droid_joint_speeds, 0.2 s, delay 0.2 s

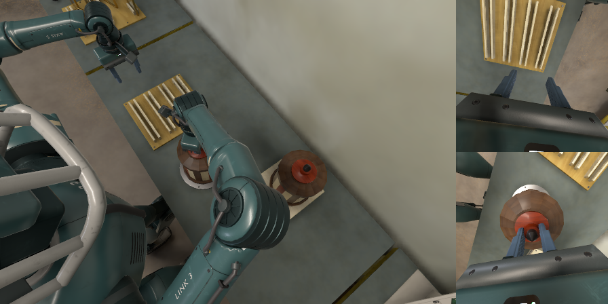R joints 120 -12 -119 87 -54 61 129, 371 117 191, 0 1 -100, 74 68 1, 29. L joints 76 97 -75 116 -88 91 -72, 321 462 200, 0 0 -100, -100 1 0, 61. Torso joints 339. Base. Camera 256 -169 871, 24 30 -93, 81 -58 2

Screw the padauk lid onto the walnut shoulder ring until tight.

[0.05, 0.03, 0.04, 0.04, 0.00, 0.03, -0.06, 1.00, 0.00, 0.01, 0.00, 0.01, 0.00, 0.00, 0.00, 0.45, 0.001, 0.000, 0.000, 0.00]
